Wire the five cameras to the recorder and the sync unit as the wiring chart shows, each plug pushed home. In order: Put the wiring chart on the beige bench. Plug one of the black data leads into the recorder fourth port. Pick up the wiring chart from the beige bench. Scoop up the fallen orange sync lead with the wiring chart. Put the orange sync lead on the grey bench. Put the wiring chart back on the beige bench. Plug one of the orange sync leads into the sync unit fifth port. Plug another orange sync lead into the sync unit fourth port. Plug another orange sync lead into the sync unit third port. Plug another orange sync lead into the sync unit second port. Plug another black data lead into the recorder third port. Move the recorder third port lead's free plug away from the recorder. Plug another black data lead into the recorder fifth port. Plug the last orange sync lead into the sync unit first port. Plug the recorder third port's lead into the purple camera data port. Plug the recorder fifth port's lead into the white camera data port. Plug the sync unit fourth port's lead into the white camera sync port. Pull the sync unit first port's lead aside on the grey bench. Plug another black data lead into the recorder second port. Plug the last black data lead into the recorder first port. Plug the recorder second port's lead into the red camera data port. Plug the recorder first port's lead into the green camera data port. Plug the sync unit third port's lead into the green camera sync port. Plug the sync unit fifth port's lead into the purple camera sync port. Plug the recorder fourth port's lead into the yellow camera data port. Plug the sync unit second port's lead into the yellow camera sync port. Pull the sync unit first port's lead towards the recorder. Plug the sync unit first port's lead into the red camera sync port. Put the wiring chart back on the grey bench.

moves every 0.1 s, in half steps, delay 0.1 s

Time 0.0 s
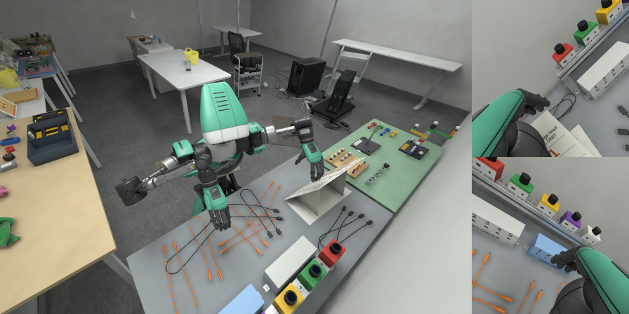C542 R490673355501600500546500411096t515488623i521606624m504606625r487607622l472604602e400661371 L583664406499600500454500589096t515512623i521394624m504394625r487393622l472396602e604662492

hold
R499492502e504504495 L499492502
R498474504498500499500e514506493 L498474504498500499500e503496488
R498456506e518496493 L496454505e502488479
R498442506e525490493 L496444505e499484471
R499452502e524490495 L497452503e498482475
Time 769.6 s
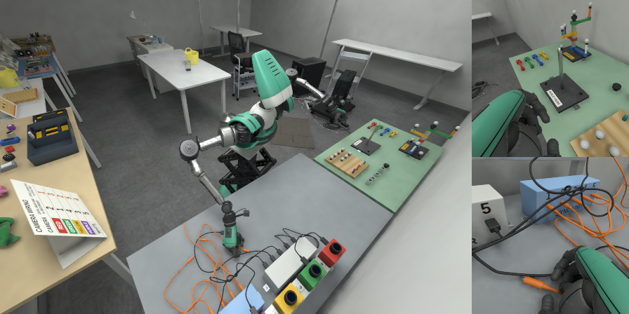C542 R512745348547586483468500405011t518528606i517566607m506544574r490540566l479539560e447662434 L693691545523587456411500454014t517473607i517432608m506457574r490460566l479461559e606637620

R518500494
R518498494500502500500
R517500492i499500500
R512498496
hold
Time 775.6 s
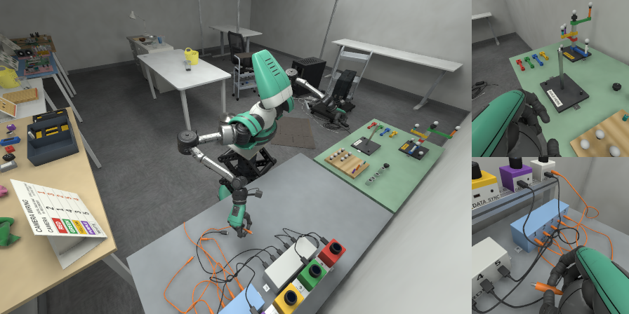C542 R518704352543588481442510419000t518535607i518555608m506545563r490543556l478542551e446651435 L693691545523587456411500454014t517473607i517432608m506457574r490460566l479461559e606637620

R577464459515536496500
R576474452514534495500
R576488444511530494500
R572496440508522497500
R567506436504516499500
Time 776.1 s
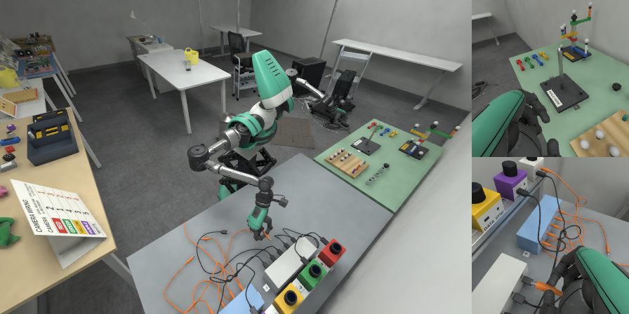C542 R537695341541589480423522441000t518535607i519555608m506545563r490543556l478542551e464655411 L693691545523587456411500454014t517473607i517432608m506457574r490460566l479461559e606637620

R560510434503512498500
R549512442
R538508454
R521504474
R507500490498502501500e514496495
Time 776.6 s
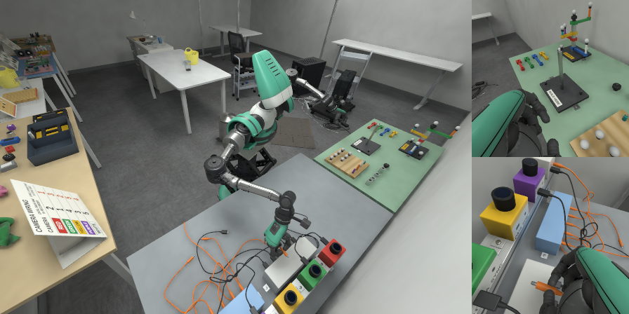C542 R551698327540589480418525448000t518535607i519555608m506545563r490543556l478542551e483659399 L693691545523587456411500454014t517473607i517432608m506457574r490460566l479461559e606637620

Rt500509495i502491494
Rt500506497i502494496
Ri501494496
hold
hold
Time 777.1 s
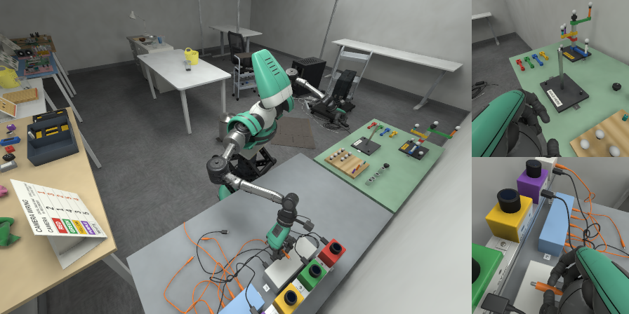C542 R552698326540589479418525449000t518535607i519555608m506545563r490543556l478542551e485659399 L693691545523587456411500454014t517473607i517432608m506457574r490460566l479461559e606637620

hold
hold
R511498484501500489500i502493496
R521496469503502480500t500507496
R526494462505502476500i502492495
R526494468504500479500t500509495i501491494
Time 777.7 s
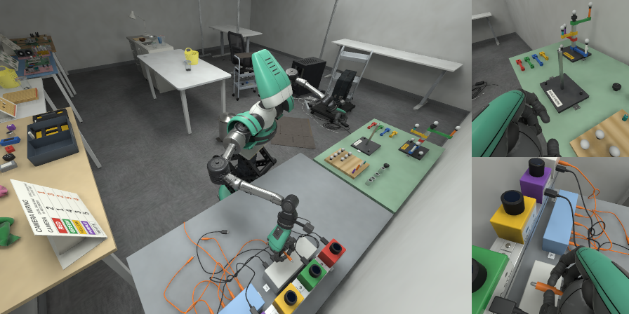C542 R554697323545587479419530450000t518535607i520555608m506545563r490543556l478542551e486659398 L693691545523587456411500454014t517473607i517432608m506457574r490460566l479461559e606637620

R519494473503500488500t501511494i501489493
R514498482t500507496i500492495
R508498491
hold
hold
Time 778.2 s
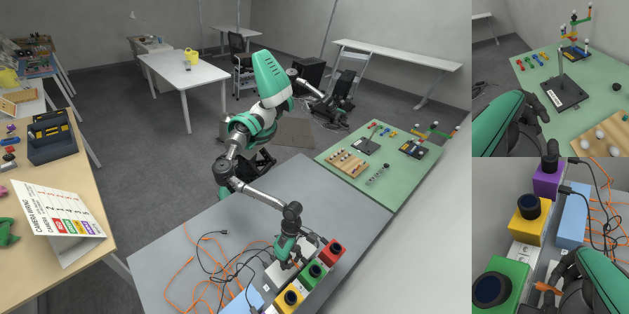C542 R559697317553583482422539451000t517535606i519555608m506545563r490543556l478542551e491660396 L693691545523587456411500454014t517473607i517432608m506457574r490460566l479461559e606637620

hold
hold
R499500498501500502500
R499502498504500502500
R500502497505500504500
R502500499506500505500
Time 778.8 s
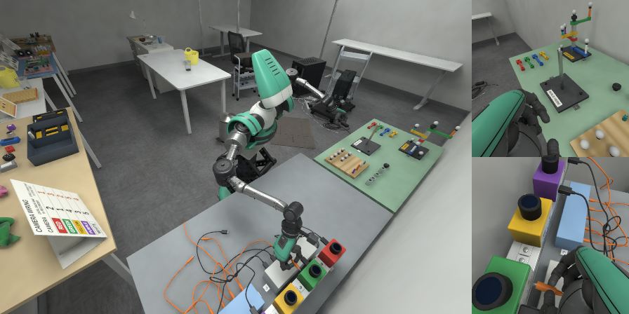C542 R558697317552583483422539452000t517535606i519555608m506545563r490543556l478542551e492660396 L693691545523587456411500454014t517473607i517432608m506457574r490460566l479461559e606637620

R502500499505500504500
hold
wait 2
R500498503
R501498502501500502500
hold
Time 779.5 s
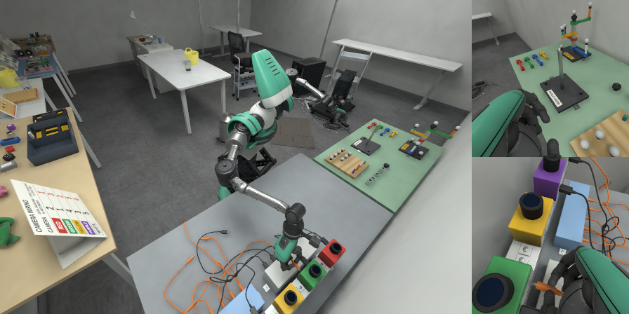C542 R559697317551585485421539453000t517535606i519555608m506545563r490543556l478542551e494660396 L693691545523587456411500454014t517473607i517432608m506457574r490460566l479461559e606637620

R503498498
R502498496
R504498495
R502500496
R504500495
